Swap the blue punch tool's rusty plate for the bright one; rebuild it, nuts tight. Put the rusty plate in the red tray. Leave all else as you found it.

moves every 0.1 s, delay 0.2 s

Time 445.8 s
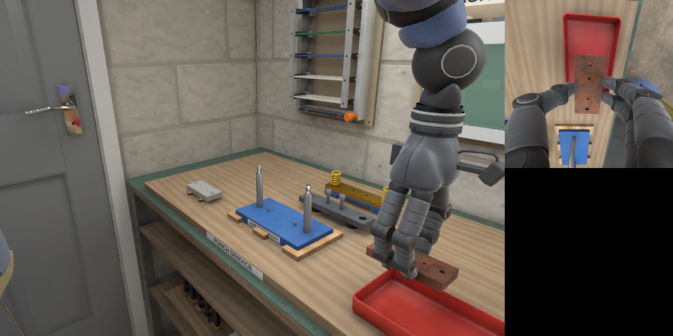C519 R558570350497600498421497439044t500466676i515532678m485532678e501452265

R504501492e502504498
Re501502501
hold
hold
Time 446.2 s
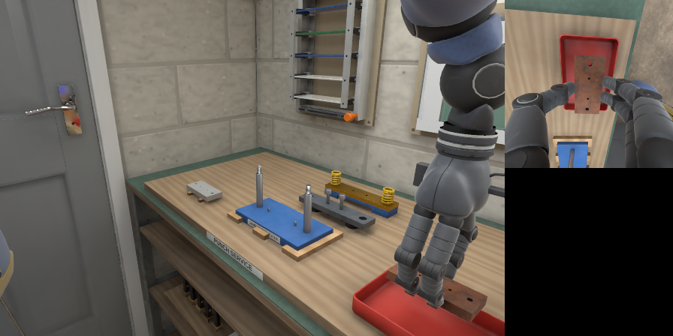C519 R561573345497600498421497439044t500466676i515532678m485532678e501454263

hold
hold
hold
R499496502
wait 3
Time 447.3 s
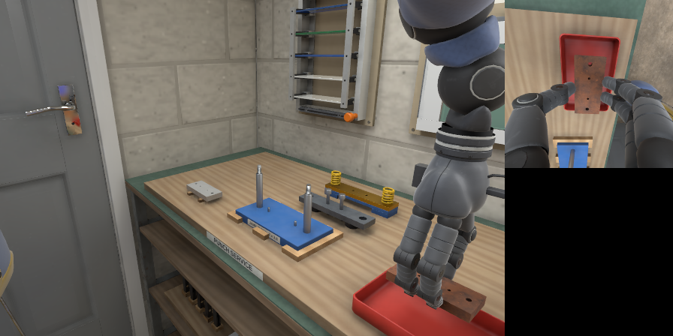C519 R561575346498600498421497439044t500466676i515532678m485532678e501454263

R499520501e513527495
R499517501
R499512500
R498506501
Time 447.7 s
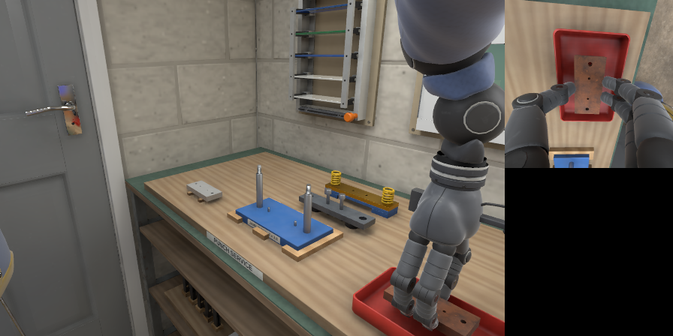C519 R562585346497600498421497439044t500466676i515532678m485532678e506463262

R498503501
R499501501
R499499500
R499498500
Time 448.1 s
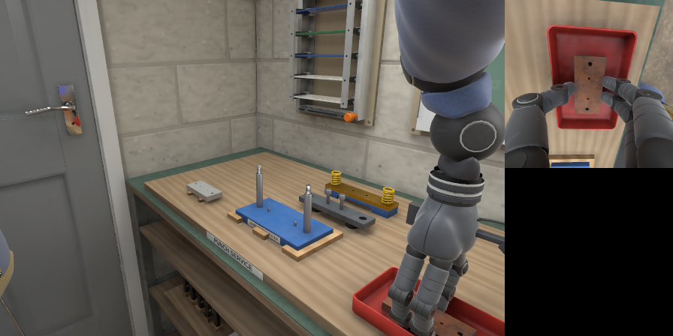C519 R562588346498600498421497439044t500466676i515532678m485532678e507465262

hold
hold
R499497500
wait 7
R499499501t500519494i500484495m500483495
R499500501500499500500t500506499i500495499m500495499
Rt500499500i500501500m500501500
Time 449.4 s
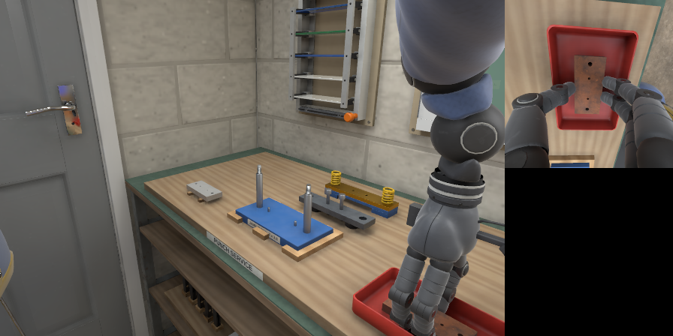C519 R562588346498600498421497439044t500466676i515532678m485532678e507465262

R498500501500500500500t500498500i500502500m500502500
Rt500497500i500503500m500503500
hold
Rt500498500
Rm500503500
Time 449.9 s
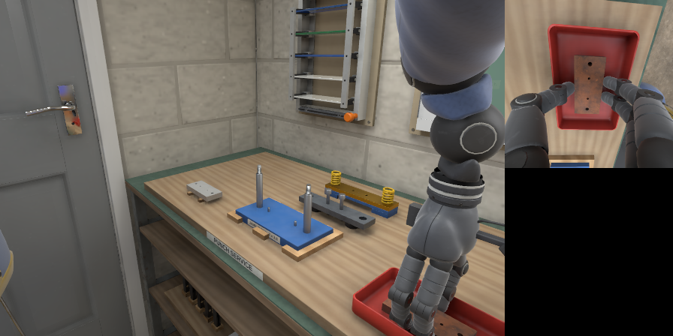C519 R562588346498600498421497438048t500464676i515534678m485534678e507466262

Rt500497500i500503500
hold
Ri500504500m500504500
R499498500
R499491500t500496501
R499482501i500504500m500504500
R498471502i500501500m500501500
R496464504t500501500
R492465510t500502500i500499500
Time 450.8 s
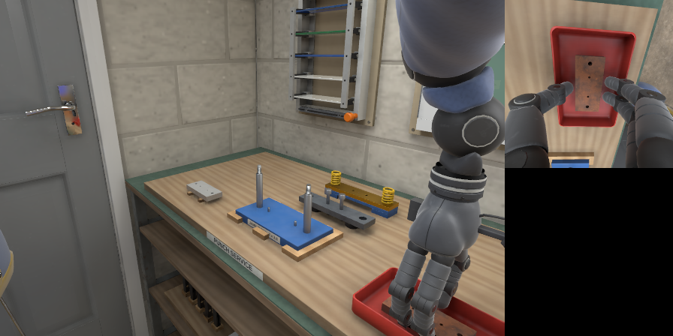C519 R562585346498600498421497438055t500460676i515537678m485537678e506464261

R488469518m500499500e495484512
R483474528e497486518
R478476535e498487522
R472476543e499488526
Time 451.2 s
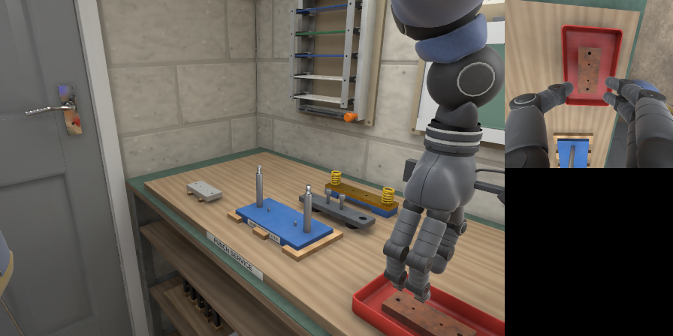C519 R558570352498600498421497438053t500462676i515537678m485538678e502455265

R469472548e498486530
R467470552e497484534
R465472553e489474539
R462479553e488475541
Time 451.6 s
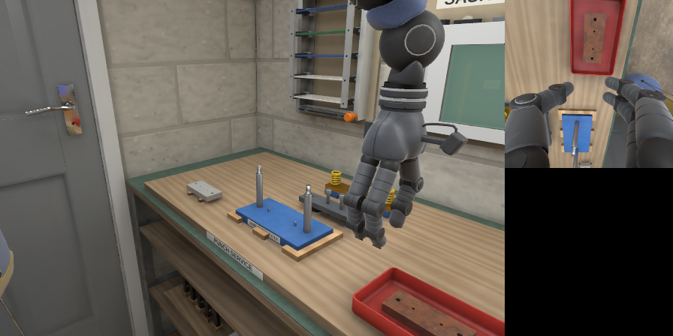C519 R547559370498600498421497438053t500462676i515537678m485537678e501448278

R460485553501499500500e493486538
R458492553e499496536
R457497551e500500537
R456499552e500501540
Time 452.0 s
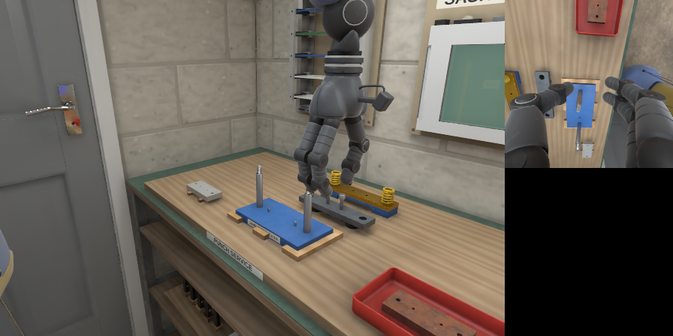C519 R533552390498600498422497438053t500462676i515537678m485537678e497440291

R455500553e499502542
R456499552
R456499551
R456498552
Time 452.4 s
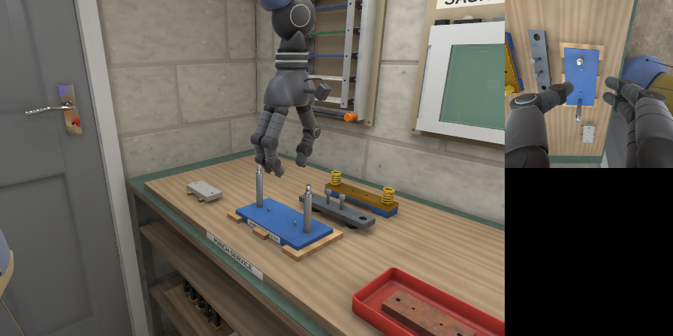C519 R515551413498600498422498438053t500462676i515537678m485537678e496439309

R456499552500499500500e490503548
R457501550e488503547
R459503546e488505543
R463510541501500500500e492510539
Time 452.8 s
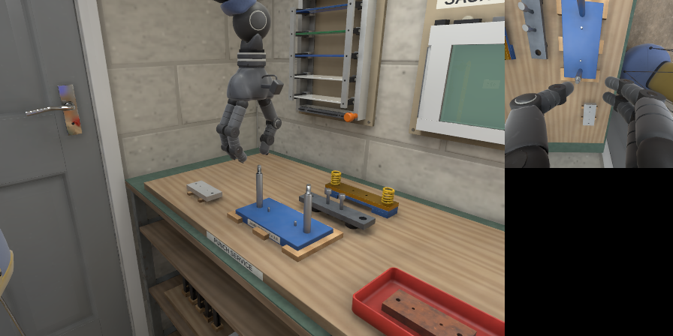C519 R495552438498600498422497437053t500462676i515537678m485537678e491440334

R465519537
R467528533
R468534530
R471534526
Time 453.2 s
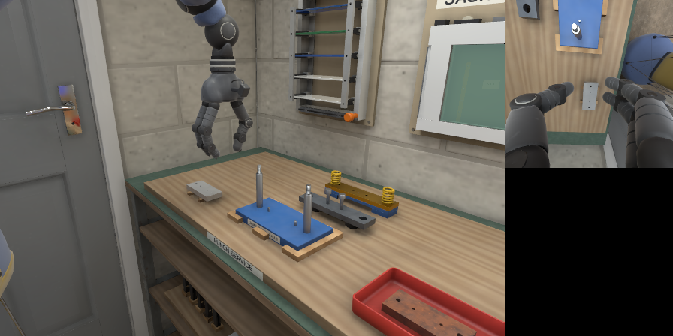C519 R481556453499600498422498437053t500462676i515537678m485537678e488443347

R473530522
R480522517
R486515512
R493507506
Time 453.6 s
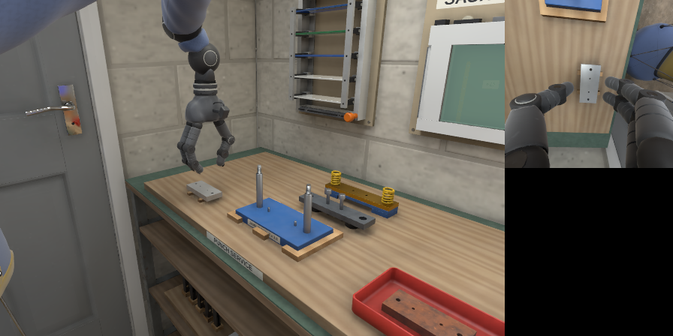C519 R468572465498600498422497437053t500462676i515537678m485537678e486454364

hold
hold
hold
hold
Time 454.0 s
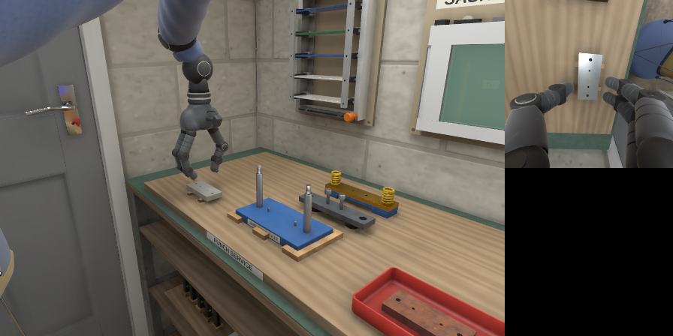C519 R465575468499600498422498437053t500462676i515537678m485537678e486455366

hold
R500500499
hold
hold
hold
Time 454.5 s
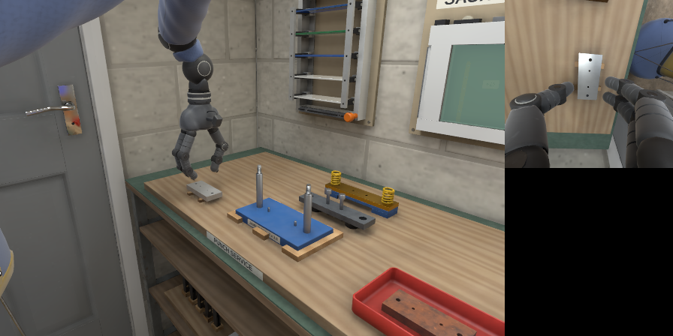C519 R466575468498600499422498437053t500462676i515537678m485537678e486455366

R498506500t500495500i500505500m500505500e501503502
R498514500500501500500e503508504
R498520500
R499521499500502500500
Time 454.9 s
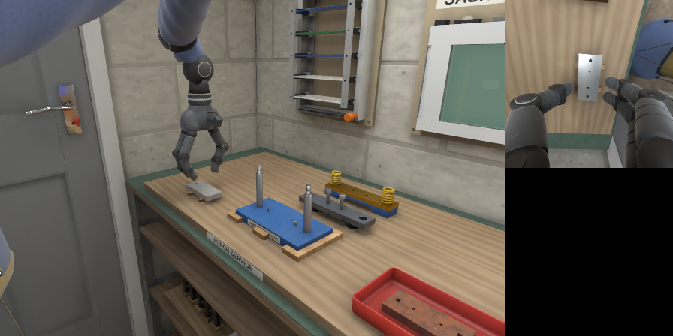C519 R465577468498600499422498437057t500460676i515539678m485539678e487457366

R499519499
R499515500
R499508500
R499502500
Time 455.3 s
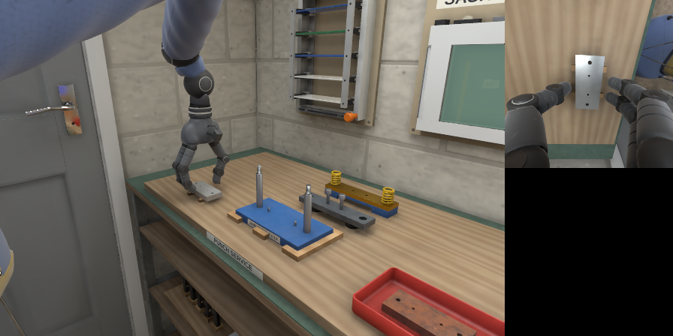C519 R465585467498600498421497439062t500457676i515542678m485542678e489461368

hold
hold
Rt500505500i500495500m500495500
hold
Rt500505500i500495500m500495500
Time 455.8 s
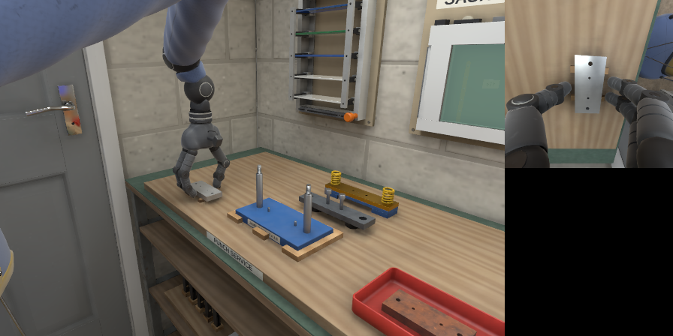C519 R465587467498600499421498439062t500457676i515542678m485542678e489463368

Rt500505500i500495500m500495500
Rt500505500i500495500m500495500
Rt500505500i500495500m500495500
Rt500499500i500495500m500495500
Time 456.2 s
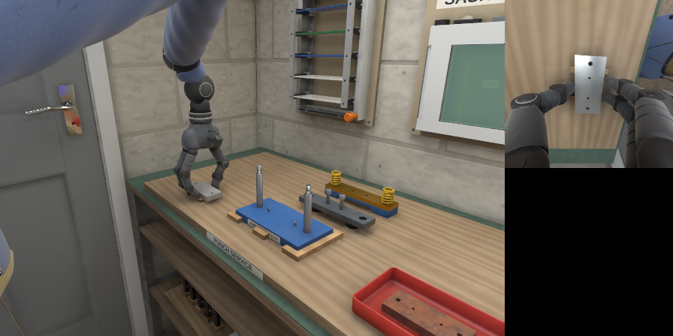C519 R465587468498600499421498439050t500463677i515536678m485536678e489463368

Rt500505499i500496499m500495499
R499500500t500517495i500488497m500488497
R499500500t500528491i500481494m500481494
Rt500529490i500480494m500479494
Rt500529490i500478494m500478494
R499498500m500478493
R499493500
R499487500
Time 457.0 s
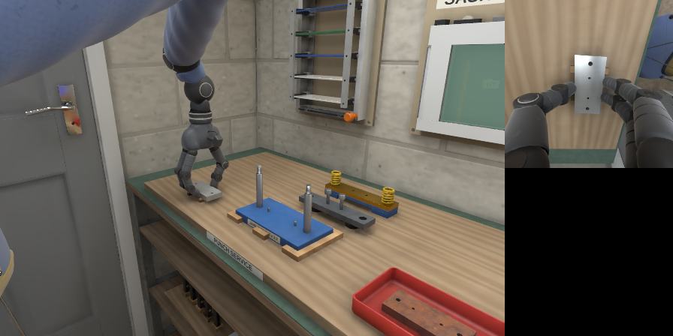C519 R465587468498600499421498439044t500466676i515532678m485533678e489463368

R500476499
R501468497
R507464492e496479486
R514465486e499479480
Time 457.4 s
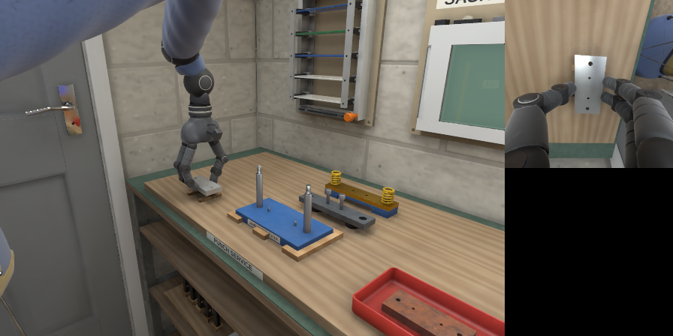C519 R466579467498600499421498439044t500466676i515532678m485533678e488458366

R523461480e502478472
R528458474e503477466
R531457471e502476464
R533460469e502479464
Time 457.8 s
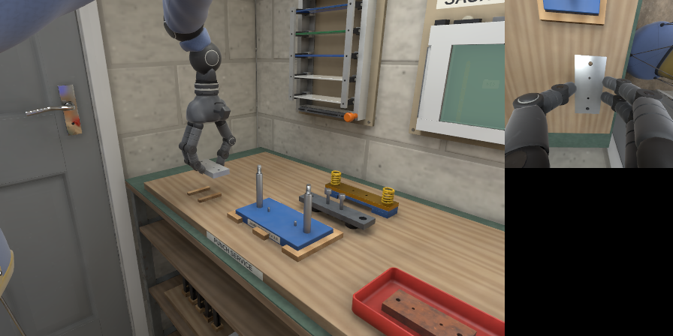C519 R473566461498600499421498439044t500466676i515533678m485533678e488451358

R536469467e504484464
R539479465e507489464
R543488461e509494464
R545492458e510497463
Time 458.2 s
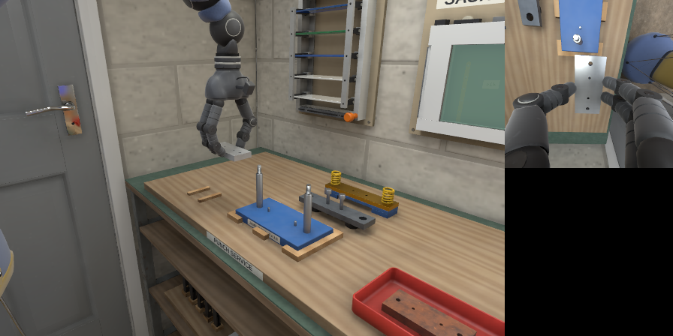C519 R488552447498600499421498439044t500466676i515533678m485533678e489442341

R542495460499500500500e509499467
R536496467e507500474
R528499474e505501481
R521503480e505504486
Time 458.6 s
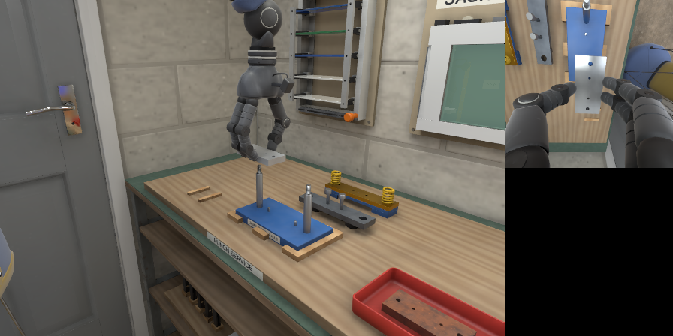C519 R506550429497600499421497439044t500466676i515533678m485533678e494440325

R514511487e508508493
R508521492499500500500e510513498
R503531496e513518502
R500536499e514522504
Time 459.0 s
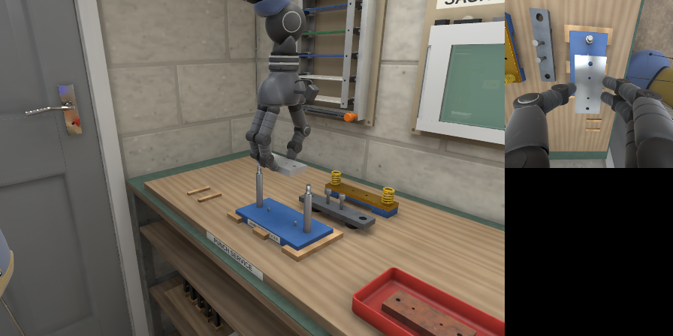C519 R515554421497600498421497439044t500466676i515533678m485533678e496441317

R499538501e514524506
R498538501e513524506
R498531500e511520505
R498520501e508514503
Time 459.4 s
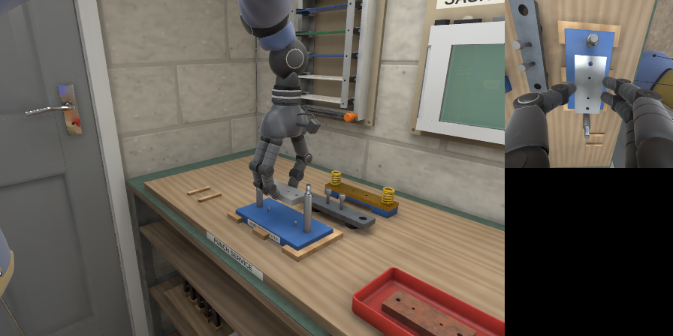C519 R516571421497600498421496439044t500466676i515532678m485533678e502450319

R498508501e505508501
Re502504500
R499497500
hold
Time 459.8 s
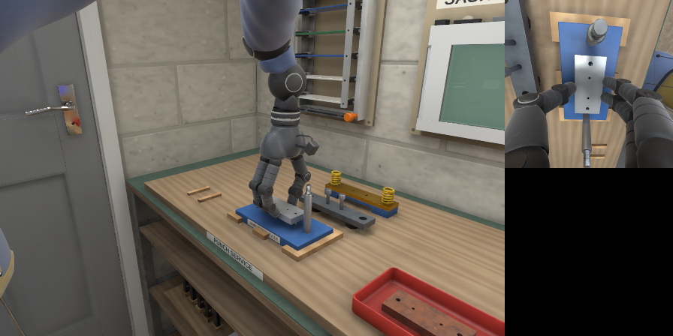C519 R516580421497600498421496439044t500466676i515533678m485533678e505456320

hold
R499499501
R499501501
R499502501
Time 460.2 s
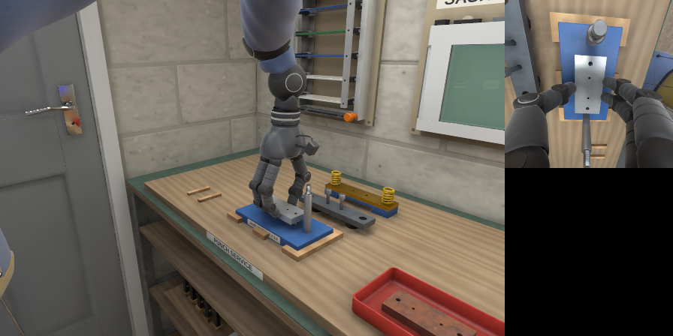C519 R516580421497600498421496439044t500466676i515533678m485533678e505456320

R499501501
R499501501
R499501500
R499501500
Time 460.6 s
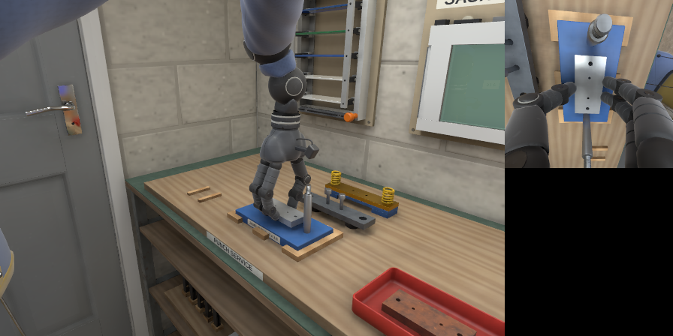C519 R516581421497600498421496439044t500466676i515533678m485533678e505457320

R499501501
R499502501
R499501501
R499499500
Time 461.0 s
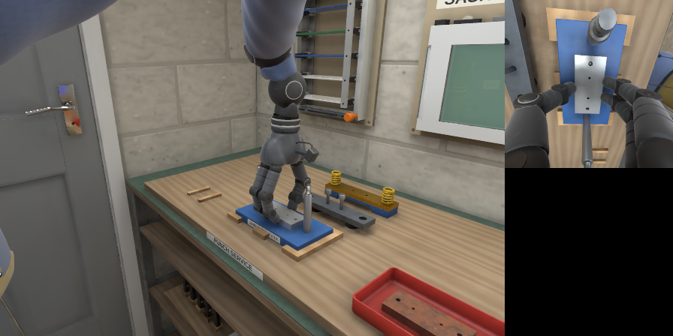C519 R516584421497600498421496439044t500466676i515533678m485533678e506458321

hold
R499499500
hold
R499497501
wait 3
R499498500t500524492i500481494m500481494
R499501500t500510497i500492498m500492498
Rt500499500i500501500m500501500
Rt500498500i500502500m500502500
Rt500497500i500503500m500503500
Rt500496500i500504500m500504500
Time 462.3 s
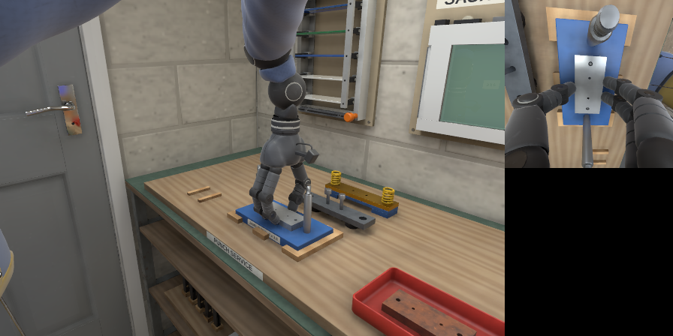C519 R516584421497600498421497439048t500465676i515535678m485535678e506459321

Rt500494500i500506500m500506500
Rt500493501i500504500m500504500
Rt500493501
Rt500494501
Rt500494501
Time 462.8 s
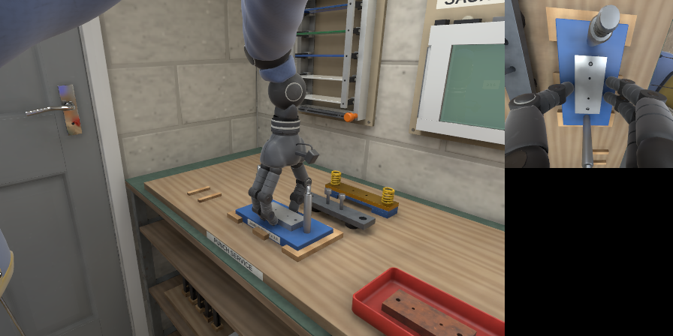C519 R516584421498600498421497439056t500461676i515539678m485540678e506459321

R499497501500500500500
R499488501
R498478500t500501500
R499469501t500503500
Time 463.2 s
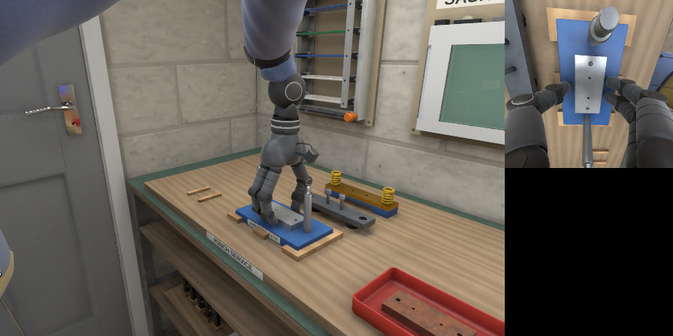C519 R516582421498600498421497439063t500455677i515540678m485540678e506458320

R502465502t500504500
R509468507
R517475511e491489511
R526486515
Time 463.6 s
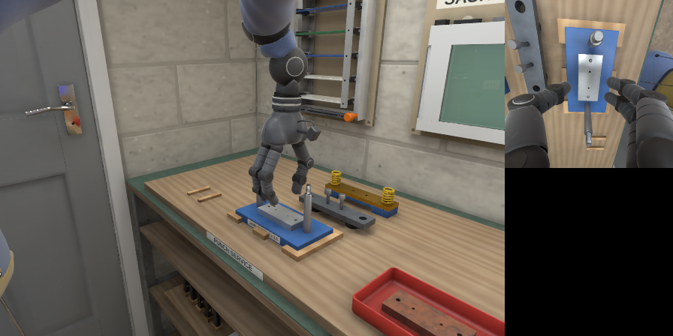C519 R517570421498600499421497439060t500457677i515540678m485540678e503453319

R532493519500500499500
R540498524
R548499527
R552500530
